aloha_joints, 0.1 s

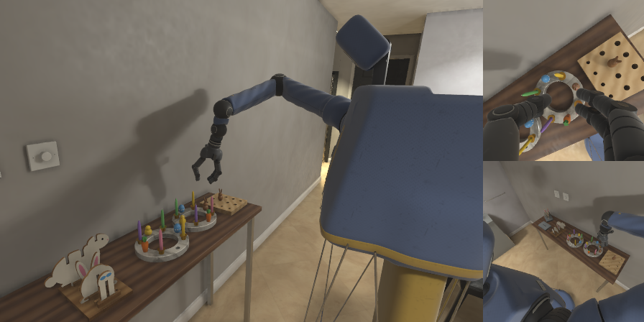R joints 112 40 -116 116 -66 -7 -61, 765 -192 212, 29 2 -96, -68 -70 -22, 43, tips 0 -33 177, 15 32 178, -15 32 178. Torso joints 747. Base. Camera 139 944 659, 34 -90 -26, -93 -36 3
[1.949, 0.699, -2.030, 2.026, -1.157, -0.114, -1.064, 0.28, 0.000, -0.033, 0.177, 0.015, 0.032, 0.178, -0.015, 0.032, 0.178, 0.747, 0.000, 0.000, 0.000]

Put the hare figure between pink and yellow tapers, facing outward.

[1.945, 0.765, -2.059, 2.017, -1.157, -0.108, -1.177, 0.28, 0.000, -0.033, 0.177, 0.015, 0.032, 0.178, -0.015, 0.033, 0.178, 0.747, 0.000, 0.000, 0.000]
